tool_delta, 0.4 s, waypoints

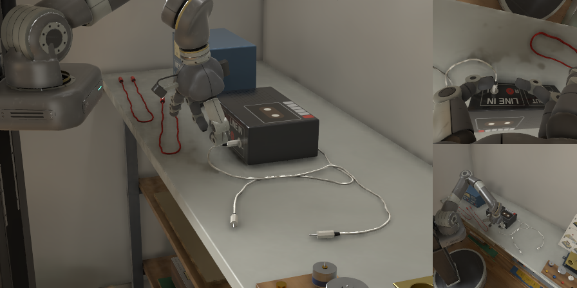R -18 514 1434, 14 97 18, -41 -11 90, 40, tips 0 -33 158, 30 125 157, 0 30 160, -30 124 157. Base. Camera 571, 0 35 94, 100 1 0

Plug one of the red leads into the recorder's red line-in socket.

R501501499500500500499t500500501i500500500m500500500r500500500 B405496549
